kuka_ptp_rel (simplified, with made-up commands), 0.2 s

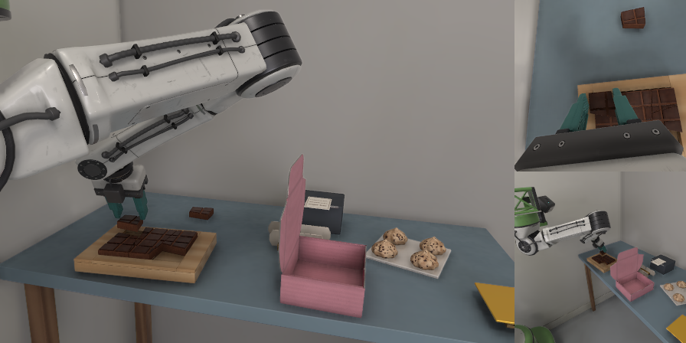R joints 42 105 -117 132 49 -60 -81, 833 95 82, 49 6 -87, 12 -99 0, 46. Torso joints 333. Camera 65 -319 402, 95 17 -26, 18 -98 3

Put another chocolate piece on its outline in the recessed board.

PTP_REL {A1 -0.12, A2 -0.46, A3 -0.39, A4 -0.18, A5 -0.57, A6 -0.07, A7 0.14}
GRIP(39.7)
